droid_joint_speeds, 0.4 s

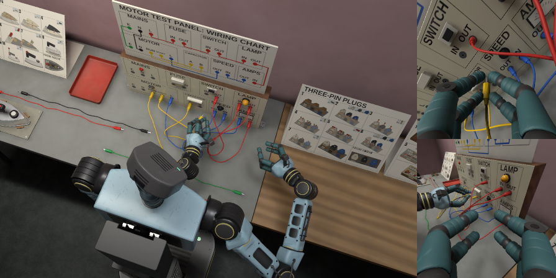R joints -39 48 44 126 121 -60 31, 400 -286 211, 55 78 -29, 82 -57 0, 22, tips 19 -19 131, 19 19 131, -19 20 131, -19 -19 131. L joints -6 -6 -51 112 -72 -61 94, 468 -16 129, 98 8 -19, -10 -61 -79, 3, tips 19 9 131, 19 -9 131, -19 -12 132, -19 12 132. Torso joints 663. Base. Camera -224 -241 1682, 37 10 -92, 32 -95 2

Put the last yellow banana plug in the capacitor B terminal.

[0.00, 0.00, 0.00, 0.00, 0.00, 0.00, 0.00, 0.80, 0.000, 0.000, 0.000, 0.000, 0.000, 0.000, 0.000, 0.000, 0.000, 0.000, 0.000, 0.000, 0.28, 0.03, 0.06, -0.64, -0.17, -0.16, 0.50, 0.98, 0.000, 0.000, 0.000, 0.000, 0.000, 0.000, 0.000, 0.003, -0.001, 0.000, -0.005, -0.004, 0.000, 0.000, 0.000, 0.000]
